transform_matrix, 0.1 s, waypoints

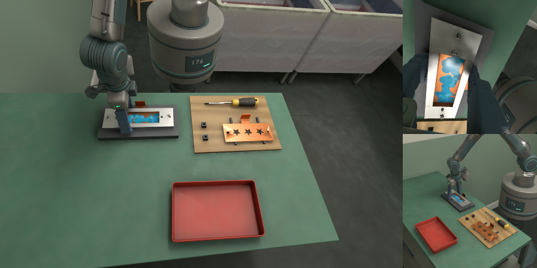R 352 -384 37, -16 7 -98, -91 38 18, 75. Base. Camera 818 -426 604, -41 33 -85, 47 88 11
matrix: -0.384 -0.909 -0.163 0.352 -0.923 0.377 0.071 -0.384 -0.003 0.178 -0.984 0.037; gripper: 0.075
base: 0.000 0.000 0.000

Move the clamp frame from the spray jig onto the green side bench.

matrix: -0.383 -0.909 -0.166 0.353 -0.924 0.377 0.066 -0.385 0.002 0.179 -0.984 0.039; gripper: 0.066
